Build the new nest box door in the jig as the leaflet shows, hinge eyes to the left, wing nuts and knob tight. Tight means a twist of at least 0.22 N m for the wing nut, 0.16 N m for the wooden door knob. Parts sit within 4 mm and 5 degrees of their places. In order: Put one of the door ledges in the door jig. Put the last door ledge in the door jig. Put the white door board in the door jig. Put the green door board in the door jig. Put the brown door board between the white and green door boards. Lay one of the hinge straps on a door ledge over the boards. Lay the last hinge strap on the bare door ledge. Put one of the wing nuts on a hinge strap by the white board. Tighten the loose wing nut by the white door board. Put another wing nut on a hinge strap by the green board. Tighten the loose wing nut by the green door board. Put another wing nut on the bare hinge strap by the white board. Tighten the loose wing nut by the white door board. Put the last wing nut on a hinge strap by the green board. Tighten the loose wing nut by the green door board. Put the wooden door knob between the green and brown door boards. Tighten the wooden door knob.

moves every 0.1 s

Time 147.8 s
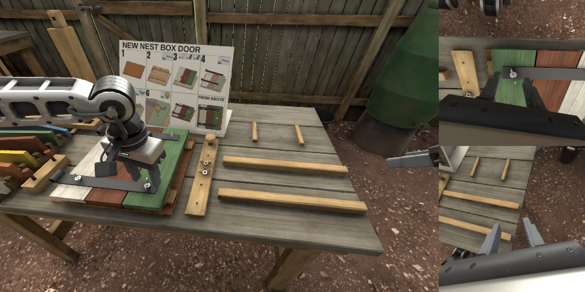C542 R592571318480578559595500531044e626549221 L456591321498600502405498530046e391527294 E512542

L535489517500492500500e531488527
L542497520500490500500e540491531
L543502522500490500500
L542506521500490500500
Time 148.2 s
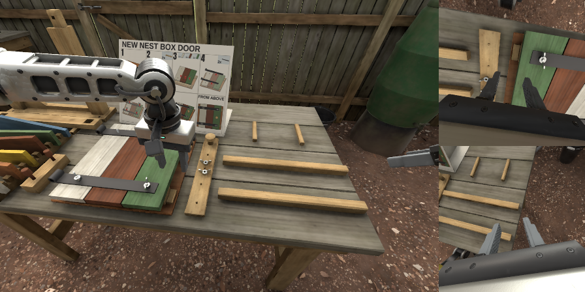C542 R592571318480578559595500531044e626549221 L473589329498600501402497517046e406523306 E512542

L538511519501490500500
L533515516501491500500
L523514512501494499500
L515511508500496499500
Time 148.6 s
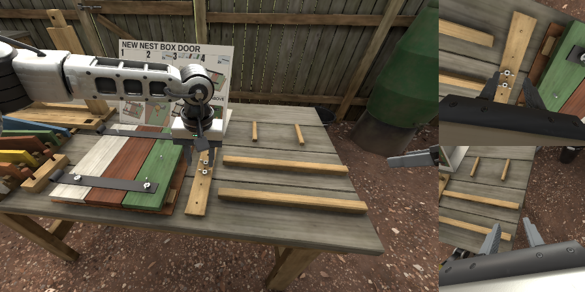C542 R592571318480579559595500531044e626549221 L487594336497600501400497505046e421526313 E512542

L507505504
hold
L500500500
hold
L500502500
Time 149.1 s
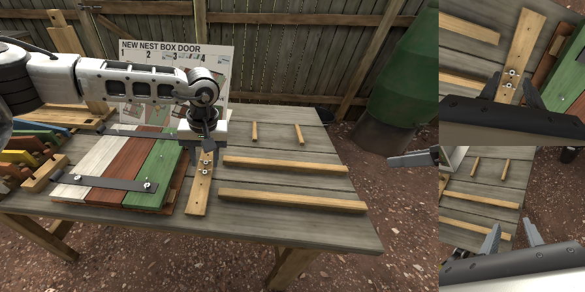C542 R592571318480579559595500531044e626549221 L489595337498600501400498503046e423527314 E512542

L499509501500498499500
L498516502500497498500
L498520502
L499518501500499499500
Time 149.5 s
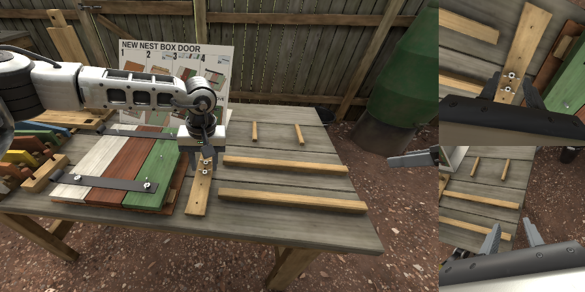C542 R592571318480579559595500531044e626549221 L488601337500600501400500500046e422530314 E512542

L500511501
hold
L500500500
L500500500500500500460
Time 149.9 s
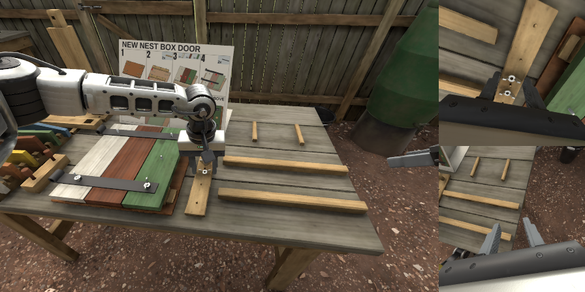C542 R592571318480579559595500531044e626549221 L488604338500600501400500500046e422531314 E512542

L500500500500500500460
L500500500500500500460
L500500500500500500490
L500499500500500500490
L500500500500500500490
hold
L500500500
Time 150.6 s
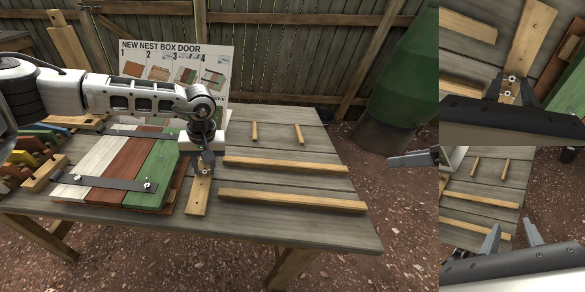C542 R592571318480579559595500531044e626549221 L488604338500600501400500500034e422531314 E512542

hold
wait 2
L500492500500498500500
L500483500500493500500
L500477500500482500500
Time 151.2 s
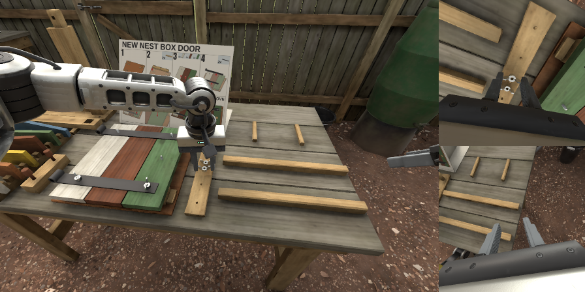C542 R592571318480578559595500531044e626549221 L488599338500600501400500492034e422530314 E512542

L500476500500471500500e500484499
L500475500500465500500e501483499
L499475500500464500500e498486498
L495478502500463500500
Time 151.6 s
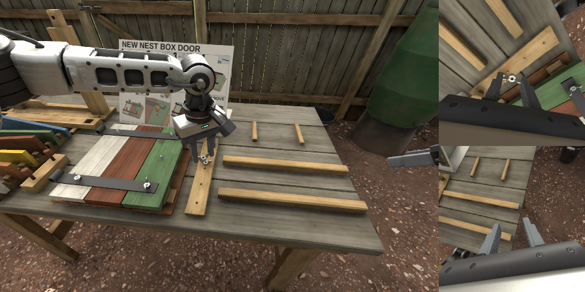C542 R592571318480578559595501531044e626549221 L488588338500600501417500444034e421523313 E512542

L491483504500461500500
L484490508500459500500
L478495512500457500500
L474498513500456500500
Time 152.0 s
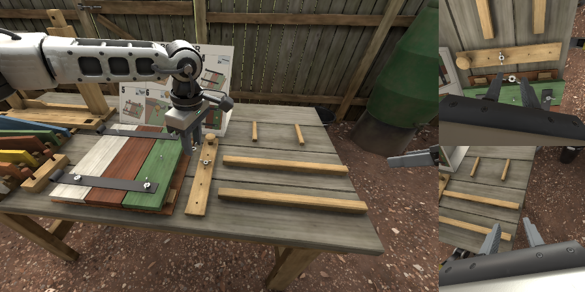C542 R592571318480578559595500531044e626549221 L480584342499600500465500406034e416521311 E512542

L473500513500456500500
L472500514500456500500
L472500514500456500500e486496492
L473500514500457500500
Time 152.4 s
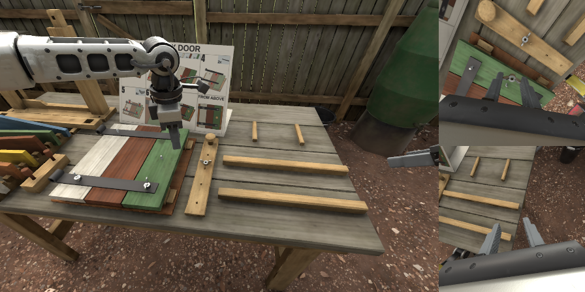C542 R592571318480579559595500531044e626549221 L468584347499600500530500405034e410521308 E512542

L473500514500457500500
L472500514500456501500
L472500513501456501500
L473500514501456500500
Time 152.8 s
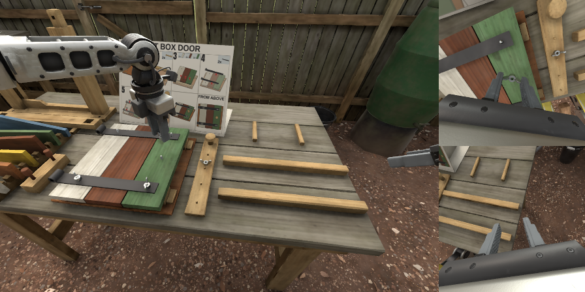C542 R592571318480578559595501531044e626549221 L456584353499600500582501442034e405521305 E512542

L473500514500456500500
L473500514500457500500
L473500514500457500500e494497495
L473500514500456500500
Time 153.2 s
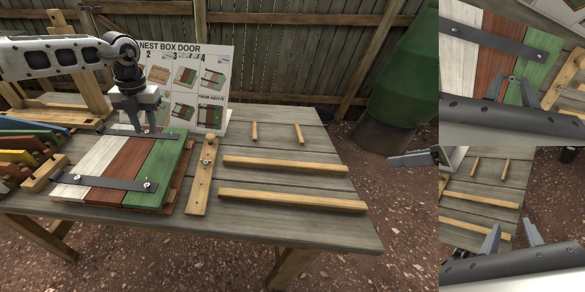C542 R592571318480578559595500531044e626549221 L444584359500600499600500504034e402521303 E512542

L473500514501456501500
L472500513501456501500
L472500513500456500500
L473500514500456500500
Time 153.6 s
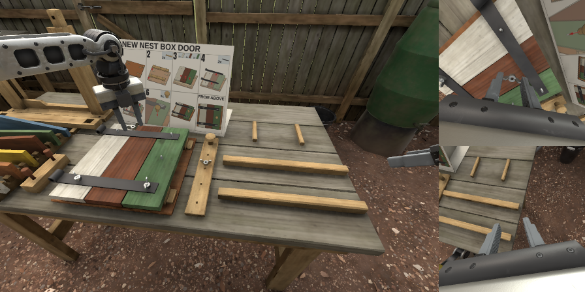C542 R592571318480578559595500531044e626549221 L432584365500600499577500564034e400522301 E512542

L473500514500457500500
L473500514500457500500
L473500514500457500500
L475500513501458501500
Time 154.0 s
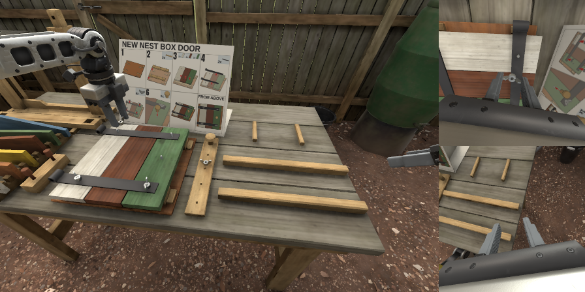C542 R592571318480578559595500531044e626549221 L421584371501600499522500597034e400523302 E512542

L477500512501462501500e505498504
L482501509500472500500
L489501506500483500500
L495501502500492500500
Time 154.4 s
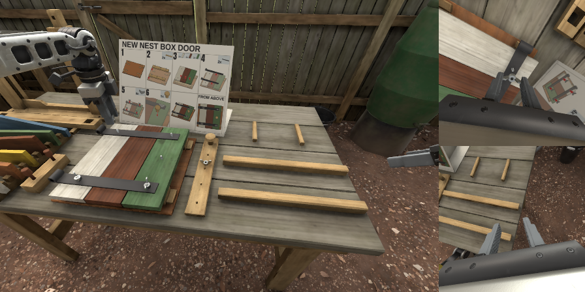C542 R592571318480579559595500531044e626549221 L414585374500600500486500599034e402523303 E512542

hold
hold
hold
L500506501
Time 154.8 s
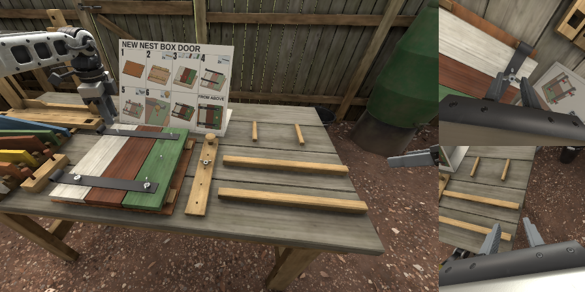C542 R592571318480579559595500531044e626549221 L414585374500600500485500599034e402523303 E512542

L500513501499500501500
L501516501
L501516500499500501500
L500513500
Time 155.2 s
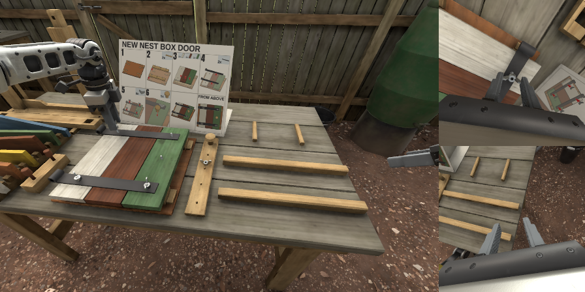C542 R592571318480579559595500531044e626549221 L414591375499600498485502599034e404526305 E512542

L500509500
L500506500
L500506500
hold
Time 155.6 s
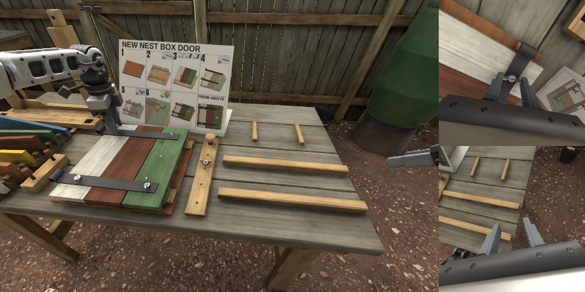C542 R592571318480578559595500531044e626549221 L414594375499600498485502599034e404527305 E512542

hold
L500501500500523500500
L500501500500546499500
L500501501500556499500
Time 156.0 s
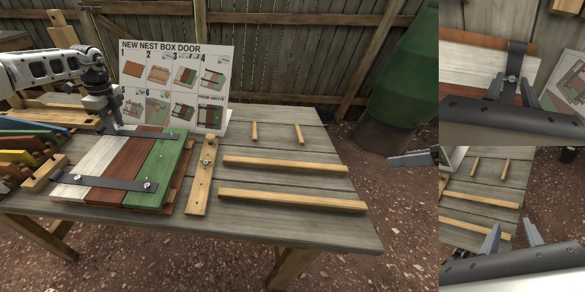C542 R592571318480578559595500531044e626549221 L414594375499600498528502596034e404528305 E512542

L500501501499553499510
L500501501500533499500
L500501501500512500500
L500500500500502500500
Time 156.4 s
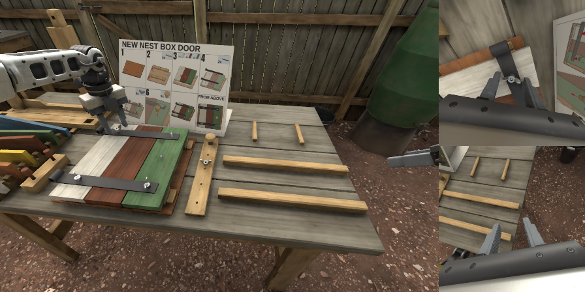C542 R592571318480579559595500531044e626549221 L414594375499600498563502577044e404528305 E512542

L501500499
L505503496
L509505492
L507504488
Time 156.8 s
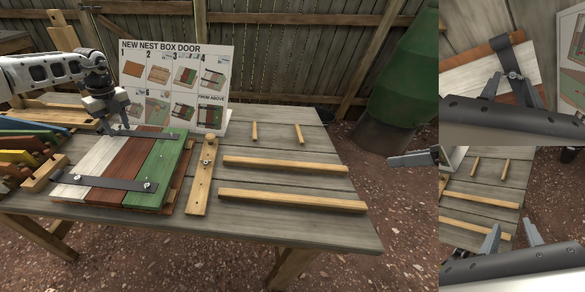C542 R592571318480579559595501531044e626549221 L417596372499600498563502577044e403528304 E512542

L502501486
L498500487
L494499490
L490499489
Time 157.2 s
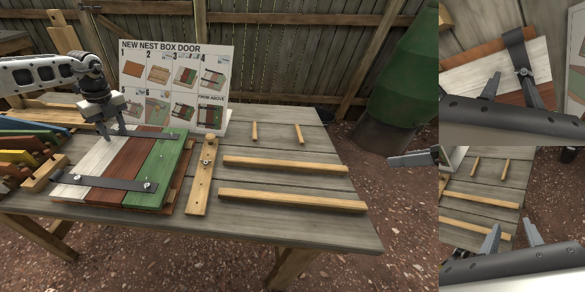C542 R592571318480578559595501531044e626549221 L415596367499600498563502577044e397528300 E512542

L487500486
L485500491
L484500499
L483500509
